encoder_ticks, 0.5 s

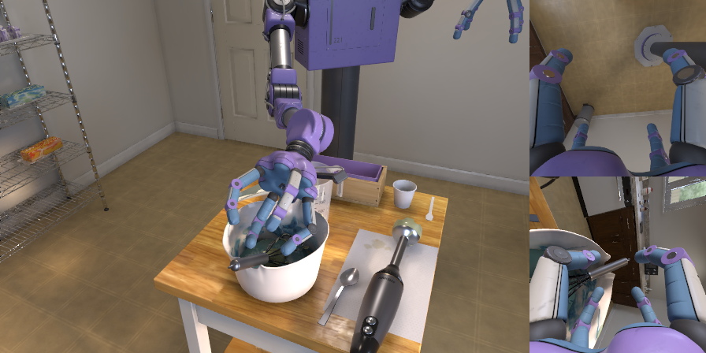R joints 48 10 56 -21 -56 115, 922 -516 168, 74 -57 -36, -35 -77 53, 90, tips 0 -55 179, 54 0 179, 0 54 178, -54 0 178. L joints 24 121 134 -86 107 -88, 329 363 347, 0 0 -100, 0 -100 0, 195, tips 0 110 179, 110 0 179, 0 -110 179, -110 0 179. Camera 1495 -614 626, -85 16 -51, 21 98 -4
2593,2159,2691,1809,1414,3353,90,0,-55,179,54,0,179,0,54,178,-54,0,178,2320,3424,3567,1073,3266,1049,195,0,110,179,110,0,179,0,-110,179,-110,0,179

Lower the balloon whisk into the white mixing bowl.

2595,2151,2850,1917,1248,3300,90,0,-55,179,55,0,179,0,55,178,-55,0,178,2320,3425,3567,1073,3266,1049,195,0,110,179,110,0,179,0,-110,179,-110,0,179
